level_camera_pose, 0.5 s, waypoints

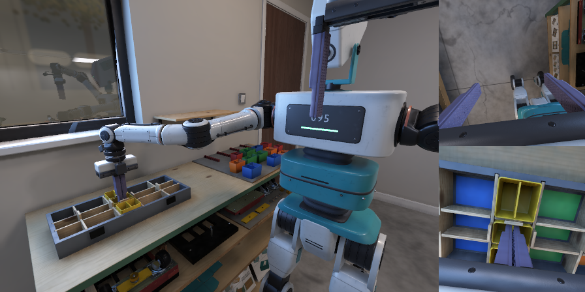R -371 391 682, -1 100 0, 70 0 71, 2. L 203 30 275, 0 100 0, -72 0 70, 128. Base. Camera 443, 0 26 97, 100 2 0
R407598420499600500570500571002 L551508319500600500428500570128 B500500500

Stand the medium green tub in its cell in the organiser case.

R407597420499600500570500571013
